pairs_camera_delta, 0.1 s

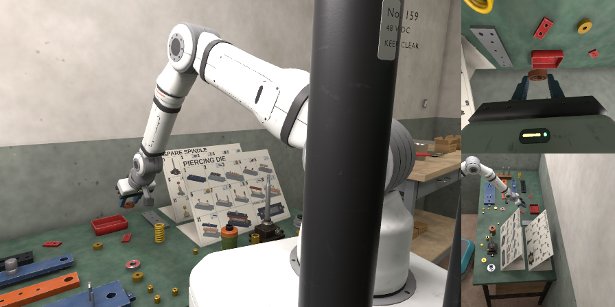R -350 165 959, -49 61 62, -72 12 -68, 39. Base. Camera 462, 0 -98 -18

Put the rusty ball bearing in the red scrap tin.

position x=-49 y=+12 z=+25 rotation rx=+0.5 ry=-1.3 rz=+0.2 grip=-38 | base forward=+0 left=+0 turn_left=+0.0
